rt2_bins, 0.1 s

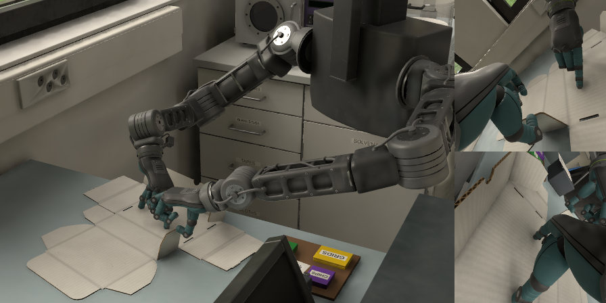R 574 -169 12, 34 -3 -94, 3 100 -2, 70, tips 13 -10 122, 16 107 123, 6 44 74, -10 40 66. L 630 -19 71, 31 -30 -90, -40 82 -41, 23, tips 16 -22 104, 16 -78 108, 6 -43 75, -10 -40 66. Base. Camera 1294 1048 859, -55 -71 -43, -79 62 -1

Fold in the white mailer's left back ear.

0 128 128 128 128 128 128 79 128 128 128 128 128 128 128 128 128 128 128 128 129 120 128 129 129 129 181 128 129 128 128 128 128 128 128 128 128 128 128 128 128 128
